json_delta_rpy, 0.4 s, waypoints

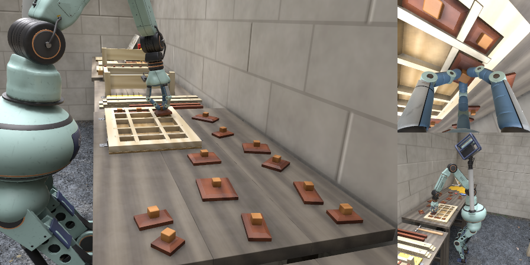R 376 211 57, 14 -9 -99, 99 0 14, 15, tips 0 -14 143, 14 7 144, -15 7 144. Base. Camera 128 -1072 388, 29 90 -32, 96 -29 4

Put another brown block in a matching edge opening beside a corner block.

{"arm": {"position": {"x": -2.1, "y": 2.3, "z": -9.1}, "rotation": {"roll": 2.1, "pitch": 2.4, "yaw": -0.2}, "grip": 0.00, "thumb": {"thumb_x": 0.0, "thumb_y": 11.0, "thumb_z": -6.0}, "index": {"index_x": -28.0, "index_y": -9.0, "index_z": -19.0}, "middle": {"middle_x": 28.0, "middle_y": -9.0, "middle_z": -18.0}}, "base": {"forward": -0.2, "left": -0.1, "turn_left": 0.0}}
